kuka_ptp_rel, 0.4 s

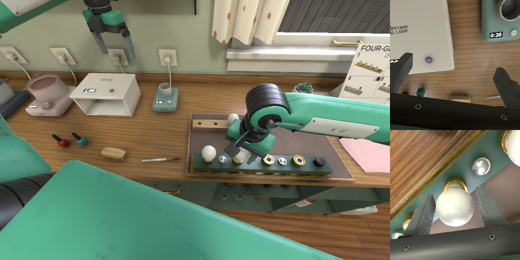R joints 87 25 -83 129 -90 96 -60, 380 -40 953, 1 0 -100, 28 96 0, 55. L joints 127 66 -110 93 105 -103 26, 556 469 1119, 0 0 -100, 0 -100 0, 110. Torso joints 582. Base. Camera 126 26 1366, 58 20 -79, 32 -95 0

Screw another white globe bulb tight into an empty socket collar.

R: PTP_REL {A1 0.24, A2 0.11, A3 -0.38, A4 -0.03, A5 -0.01, A6 -0.37, A7 -35.48}
R: GRIP(37.4)
L: PTP_REL {A1 -0.04, A2 0.03, A3 -0.02, A4 0.01, A5 -0.02, A6 0.05, A7 -0.02}
